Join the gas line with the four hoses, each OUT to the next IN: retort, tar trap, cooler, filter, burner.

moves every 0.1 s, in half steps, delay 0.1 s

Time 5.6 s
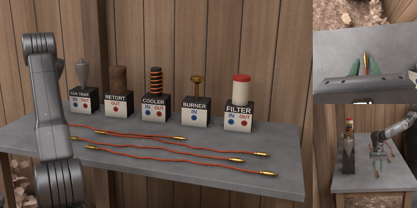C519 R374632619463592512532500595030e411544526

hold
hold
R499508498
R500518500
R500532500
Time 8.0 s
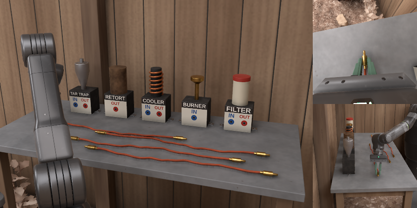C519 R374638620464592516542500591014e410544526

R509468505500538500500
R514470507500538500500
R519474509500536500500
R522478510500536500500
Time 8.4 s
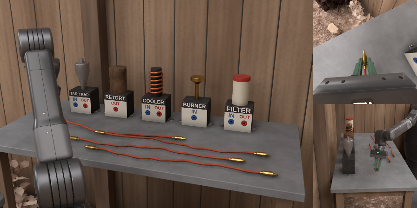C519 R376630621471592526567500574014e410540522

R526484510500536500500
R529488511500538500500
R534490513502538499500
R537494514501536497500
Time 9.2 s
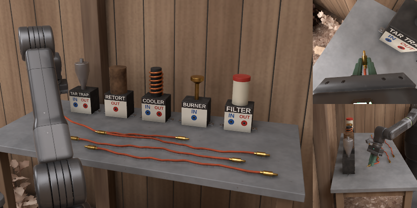C519 R388626627488592537595500531014e411539521

R533508520500536500500
R529510520500536500500
R525512522500536500500
R524514525500536500500
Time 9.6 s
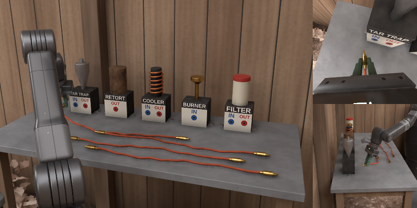C519 R396628633500592538600500501014e411542525

R522514525502536499500
R517516523502534499500
R510512518500524500500
R507506510500516500500
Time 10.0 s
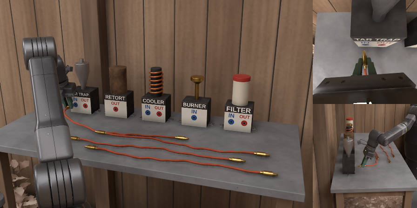C519 R400632638509592538597500478014e410549530

R503502503
hold
hold
hold
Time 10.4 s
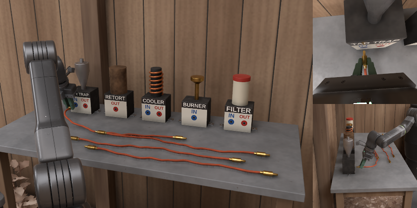C519 R401633640513592536595500468014e409551532

R502496504
R504496509501500502500
R506498515
R508498518
R510498522502500499500
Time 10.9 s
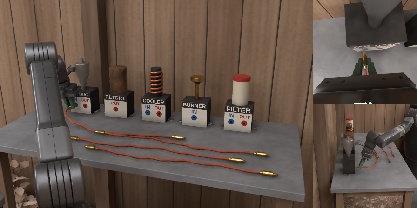C519 R402633642512592537595501468014e409553533

R510498528505500498500
R513498534508500499500
R512498536508500499500
R510498533508500499500
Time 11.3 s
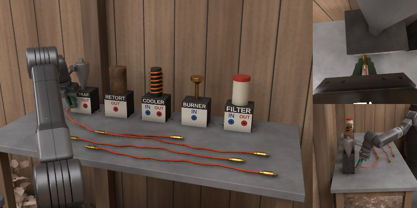C519 R403633645513592536595500468014e409557536

R509498526
R503498512507500501500
R499498498503500503500
R498498496501500502500
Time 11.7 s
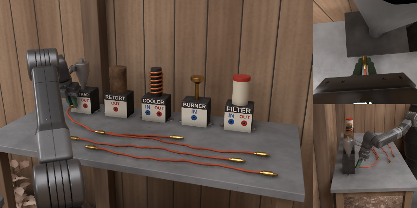C519 R403634646513592536595500468014e409558537

R500498496
hold
hold
R502498499500500500516
hold
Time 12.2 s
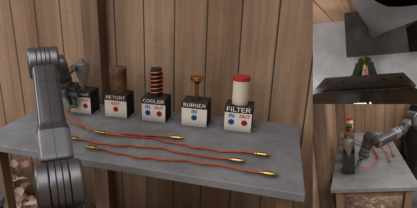C519 R403634646512592536595501468014e410557536

hold
hold
R500494500
R501492497
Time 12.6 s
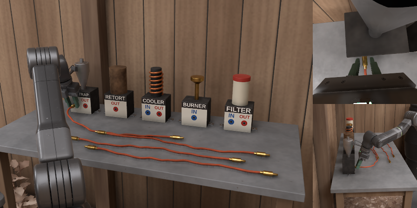C519 R403634646512592536595500468030e410557536

R500486489500504500500
R500476480500510500500
R511462465502518499500
R529458450502526499500
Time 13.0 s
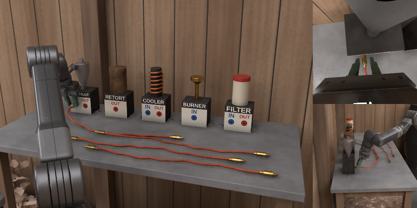C519 R403632645513592536594500466030e410555535

R557466440500530500500
R583482440500532500500
R596494440500534500500
R599498441500534500500
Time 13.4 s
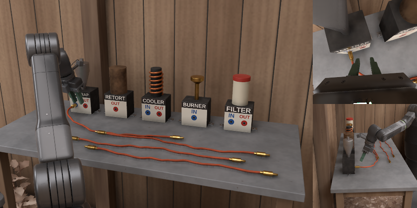C519 R415624633520592533584501446030e414543527

R599500441500532500500
R599498441500532500500
R598498440500532500500
R598498440499532498500
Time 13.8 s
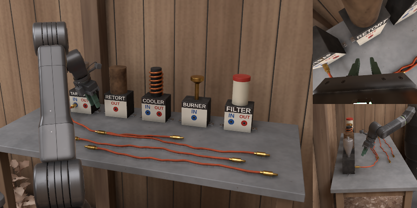C519 R436625621528592527569501427030e423535520

R599500441499532498500
R597500442498532501500
R596498440500532500500
R596498440499532498500
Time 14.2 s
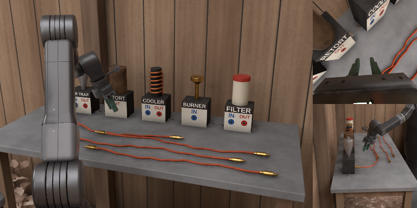C519 R457625609533592520550501413030e431530515

R596498440499532498500
R598500440500532500500
R598498440500532500500
R596498440500532500500
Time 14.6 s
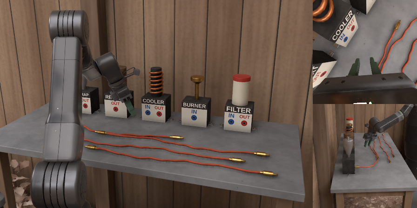C519 R478625597537592511527501404030e440527511

R594500441499532498500
R594500441499532498500
R596498440500532500500
R594500439500532500500
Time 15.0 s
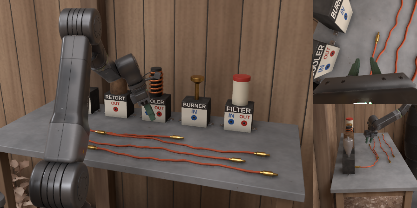C519 R498625584539592502504500400030e448525508

R580514448499530498500
R563528459499528498500
R540532476500520500500
R519526488500512500500
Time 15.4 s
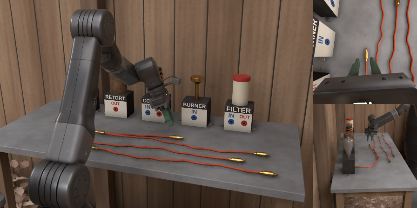C519 R516628574538592493481500402030e457527508

R505512496
R501502497
hold
hold
R499510498
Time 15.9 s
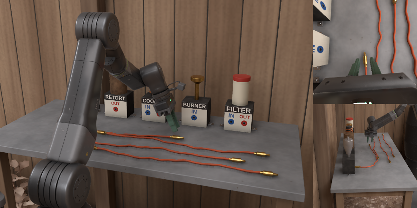C519 R518632572538592491476500403030e458528510

R497522499500502500500
R497534499
R499538498
R499532498
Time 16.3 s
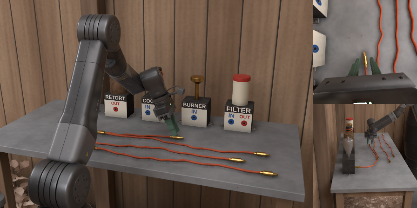C519 R518638573538592490475500403030e459530512

R499522498
hold
hold
R501500497502500499470
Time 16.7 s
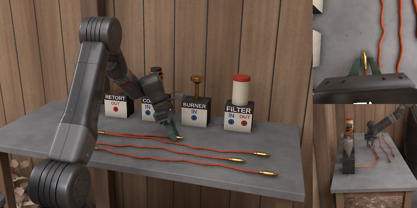C519 R518642572538592490475500403030e460532515

hold
hold
hold
hold
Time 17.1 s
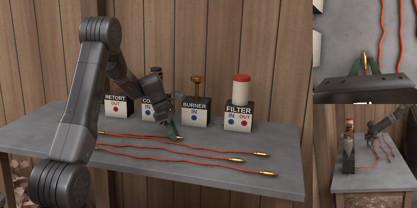C519 R518642572538592491475501403030e460532515

hold
R500500500500500500500
hold
hold
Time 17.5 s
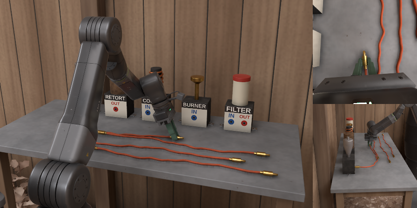C519 R518642572538592491475500403014e460532515

hold
R501488497500496500500
R500474500500490500500
R496452502502480499500
R490438507502472499500
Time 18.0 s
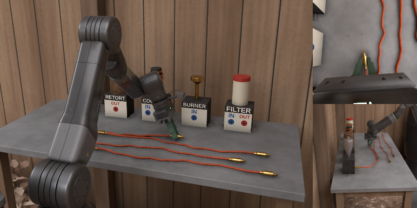C519 R518639573538592492478500402014e459531513

R476440515500466500500
R458452525500462500500
R439472535500460500500
R425486544500460500500
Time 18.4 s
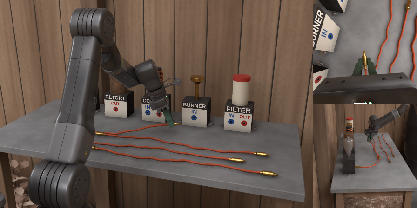C519 R513628576539592501503501400014e455525506

R418496547499462503500
R414498548501462502500
R414500548501460502500
R414500548500460500500
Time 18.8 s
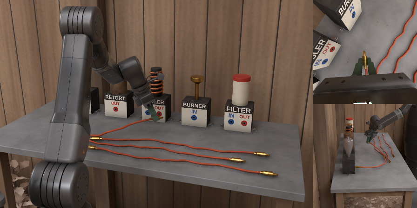C519 R496626586537592512531500405014e448524506

R414500548500462500500
R412500549501462502500
R413500547501460502500
R413500547501460502500
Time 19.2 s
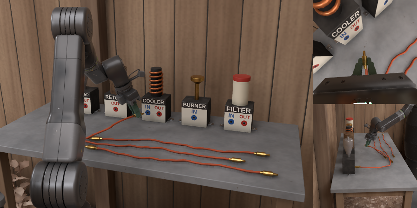C519 R478627598532592522557500418014e441525508

R413498547501462502500
R416500548500462500500
R423504549500462500500
R436512552501462502500
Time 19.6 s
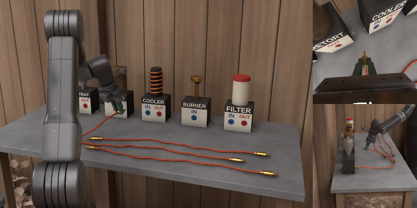C519 R461627607525592529576500435014e435527511

R460520554501462502500
R484526553501466502500
R498522540501476502500
R504516524502486499500
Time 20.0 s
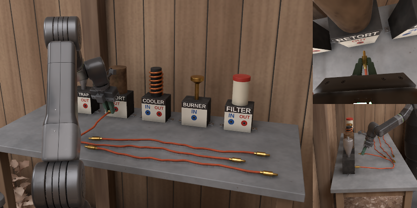C519 R450631620514592535592500461014e433533519

R502506510502494499500
R501500502
R501496497500500500500
R501498497
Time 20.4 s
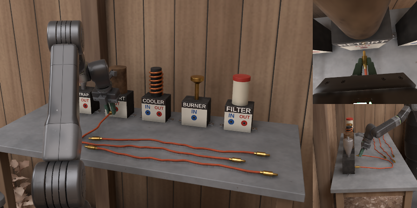C519 R450634624512592537595501468014e433535522

hold
R502496504
R504494509500498500500
R506494513
R507496516
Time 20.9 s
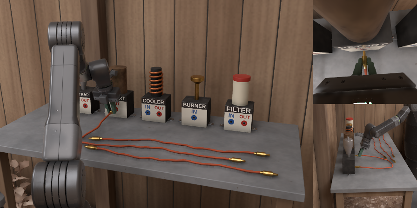C519 R451633625512592537595500468014e433536523

R510498522502500499500
R511498530504500498500
R513498534507500497500
R514498537510500498500
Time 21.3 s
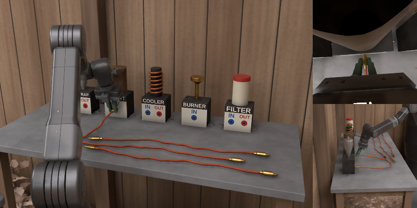C519 R452633629512593536595500468014e434538526

R514498537
R509496526
R505498511506500499500
R499498498503500501500
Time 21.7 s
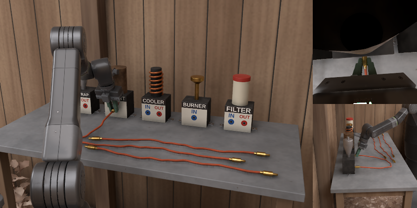C519 R452634630512592536595500468014e434540527

R500498496
hold
R501498497500500500500
hold
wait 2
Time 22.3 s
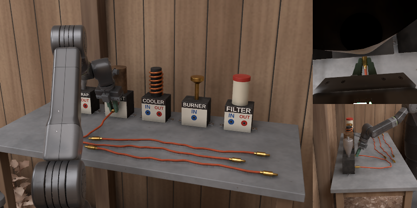C519 R452634630512592536595500468014e434539526

hold
hold
R500498496
hold
hold
R500498496500500500516
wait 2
R501496497
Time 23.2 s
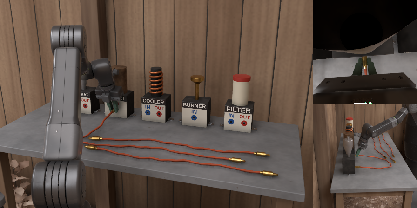C519 R452634630512592536595500468014e434539526

R499494498
R499492498
R498490495502494499500
R497486488502488499500
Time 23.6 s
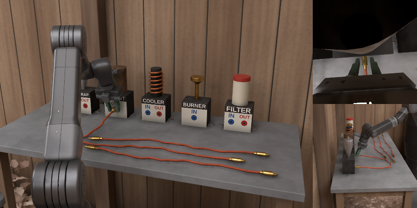C519 R452633630512592536595500468030e434539526

R494478481500478500500
R493470475500468500500
R493470468500462500500
R493472464500462500500
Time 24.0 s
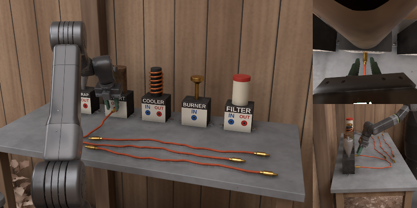C519 R451629627506592538599500484030e435535521

R496476460500462500500
R499478459500462500500
R500482456500460500500
R500484454500460500500
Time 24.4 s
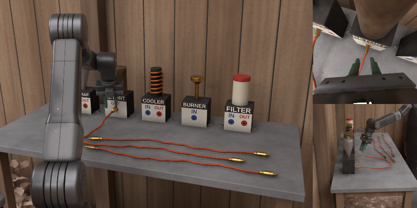C519 R450625620497592539600500509030e438529514

R501488454498460501500
R503488451498460501500
R504490450500462500500
R504490450500462500500
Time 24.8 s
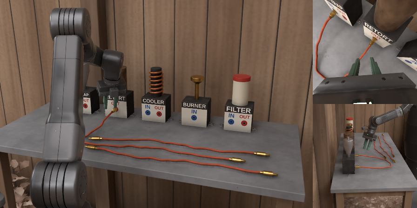C519 R450622609484592535591500541030e441525508

R504490450500460500500
R504490450500460500500
R504488448500460500500
R504488448500462500500
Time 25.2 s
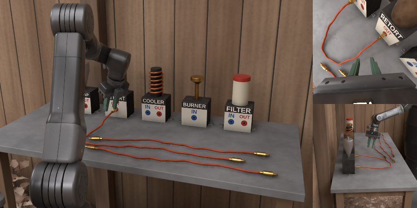C519 R451620599475592529576500565030e443521502

R504492450500462500500
R505492452500460500500
R502494455498462501500
R498496461498464501500
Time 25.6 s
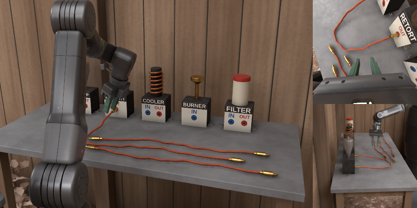C519 R452618589467592521554500584030e445519498

R497500473500472500500
R495502485500482500500
hold
R499500498500498500500
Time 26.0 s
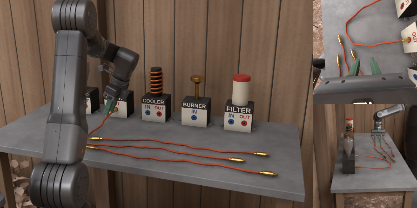C519 R452618583464592514536500593030e446519497

hold
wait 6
R495506493500496500500
R490516487500492500500
R478530475500484500500
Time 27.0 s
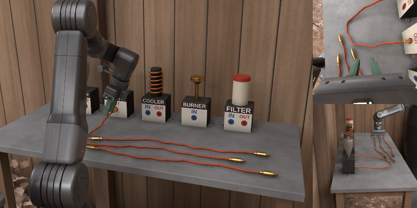C519 R451619583463592513533500594030e446519498

R468542466500476500500
R460554459500472500500
R459560457500472500500
R470560467503478501500
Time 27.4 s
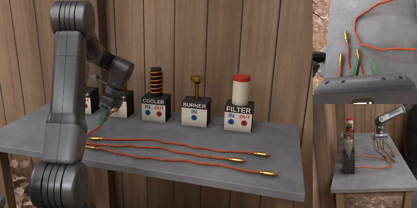C519 R445628576462592507518501598030e444520500

R483556481501486502500
R494544492
R498528496
R501512497
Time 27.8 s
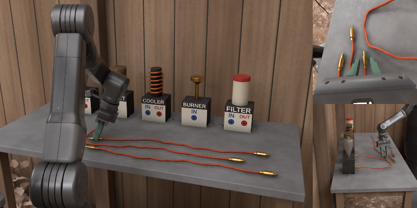C519 R440640572460592502507500600030e443523505

R501502497
hold
R501500497500500500469
hold
hold
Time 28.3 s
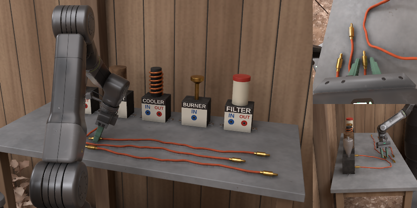C519 R440641572460592503507500600030e443523506

hold
hold
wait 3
R499482498
R500462500499502498500
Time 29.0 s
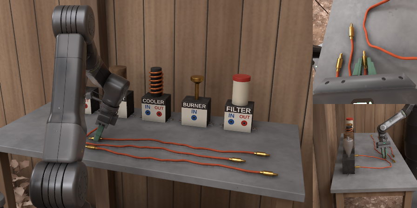C519 R441641572460592503507500600014e443523506

R500438509502506499500
R499428522500512500500
R498442545500522500500
R496466565500532500500
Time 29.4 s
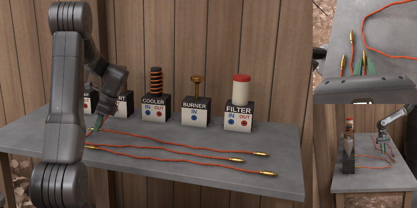C519 R440632574461592504510500599014e443520500

R493486573500538500500
R488496573500538500500
R484500568502538499500
R479500566502540499500
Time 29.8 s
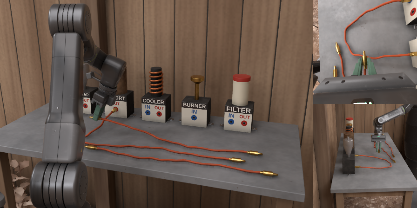C519 R439626590464592513537501593014e441522504

R473498562502540499500
R470498561502538499500
R466498556503538501500
R461498554501538502500
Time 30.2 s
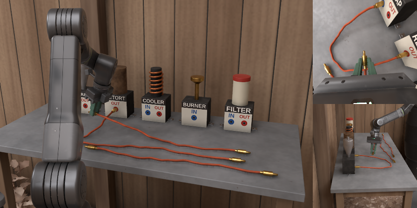C519 R433626604470592524562500579014e437526510

R456500550500540500500
R454500549500540500500
R448498547502538499500
R447498543502538499500
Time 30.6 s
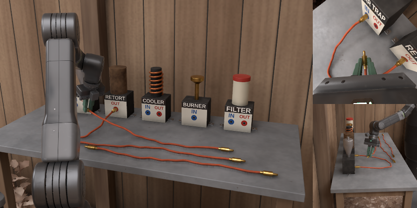C519 R424627615477592531582500558014e431529515

R451502539500540500500
R461502537501540502500
R476506530500540500500
R485506526500538500500
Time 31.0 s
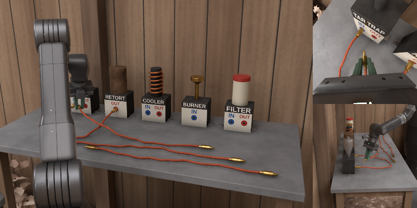C519 R415627624486592536594500535014e423534519

R493510525502538499500
R497510523502540499500
R503512521500540500500
R504510520500538500500
